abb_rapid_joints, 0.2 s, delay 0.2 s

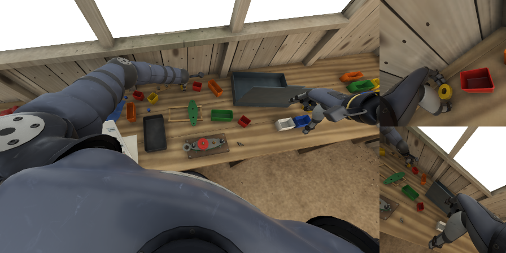R joints 34 69 -32 134 62 -72 30, 437 -241 1183, 0 0 -100, 91 42 -1, 71, tips 15 -12 123, 16 104 124, 6 44 75, -10 40 66, -21 39 60. L joints 63 22 -108 48 39 -44 95, 664 261 866, 0 0 -100, -87 -50 0, 51, tips 15 -14 124, 24 -80 125, 6 -79 125, -10 -40 66, -21 -39 60. Torso joints 900. Base. Head 20 66. Camera 106 20 1588, 38 14 -91, 33 -94 0
T_ROB_R: MoveAbsJ [34.4,69.0,-32.3,133.6,62.1,-72.4,29.6], vmax, fine, tool0;
T_ROB_R: g_MoveTo 70.5;
T_ROB_R: Set_thumb [15.3,-11.8,122.8];
T_ROB_R: Set_index [15.7,103.9,124.4];
T_ROB_R: Set_middle [6.0,43.6,74.6];
T_ROB_R: Set_ring [-9.8,40.2,66.0];
T_ROB_R: Set_little [-21.3,39.4,59.8];
T_ROB_L: MoveAbsJ [62.7,22.0,-108.2,48.2,39.1,-43.8,95.0], vmax, fine, tool0;
T_ROB_L: g_MoveTo 50.7;
T_ROB_L: Set_thumb [14.6,-13.9,124.2];
T_ROB_L: Set_index [23.7,-79.6,125.0];
T_ROB_L: Set_middle [6.2,-79.4,125.2];
T_ROB_L: Set_ring [-9.8,-40.0,66.1];
T_ROB_L: Set_little [-21.4,-38.9,59.6];
Set_torso [899.8];
Set_base [0.0,0.0,0.0];
Set_head [19.5,65.9];

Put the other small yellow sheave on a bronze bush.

T_ROB_R: g_MoveTo 70.2;
T_ROB_R: Set_thumb [14.7,-11.8,123.5];
T_ROB_R: Set_index [15.6,105.6,123.6];
T_ROB_R: Set_middle [6.0,43.6,74.5];
T_ROB_R: Set_ring [-9.9,40.4,65.8];
T_ROB_R: Set_little [-21.1,39.4,59.9];
T_ROB_L: MoveAbsJ [62.7,22.0,-108.3,48.1,39.1,-43.7,95.0], vmax, fine, tool0;
T_ROB_L: g_MoveTo 42.9;
T_ROB_L: Set_thumb [14.6,-18.9,124.2];
T_ROB_L: Set_index [23.7,-74.6,125.0];
T_ROB_L: Set_middle [6.2,-74.4,125.2];
T_ROB_L: Set_ring [-9.8,-40.1,66.2];
T_ROB_L: Set_little [-21.2,-38.9,59.6];
